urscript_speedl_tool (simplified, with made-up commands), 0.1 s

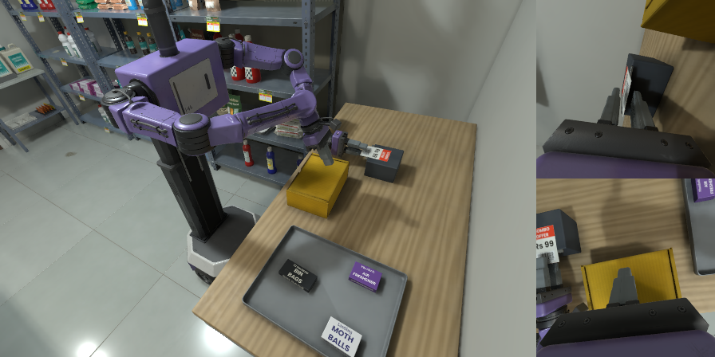R 145 582 693, 37 90 -23, -51 0 -86, 0. L 308 663 841, 86 3 -50, -3 100 2, 23. Base. Camera 739, -7 68 73, 99 10 0

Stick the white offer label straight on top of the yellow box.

right: speedl(in_tool([0.000, 0.000, 0.000, 0.00, 0.00, 0.00]), a=5)
right: rq_move(253)
left: speedl(in_tool([0.000, 0.000, 0.000, 0.00, 0.00, 0.00]), a=5)
left: rq_move(198)
set_base([0.000, 0.000, 0.00])
